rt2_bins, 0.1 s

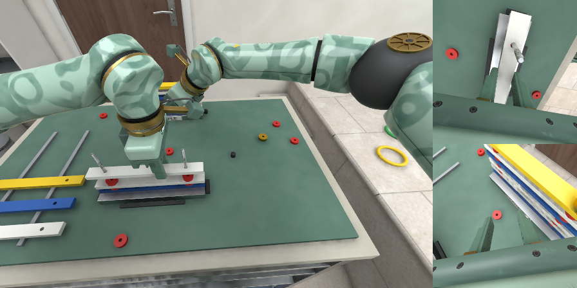R 635 99 109, 34 58 -74, 87 -49 1, 41. L 419 96 102, 0 -1 -100, -100 0 0, 24. Base. Head -4 46. Camera 175 -5 425, 69 -5 -73, -7 -100 0

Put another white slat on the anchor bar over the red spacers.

0 128 128 128 128 128 128 161 128 128 124 128 128 128 221 128 128 128 128 128
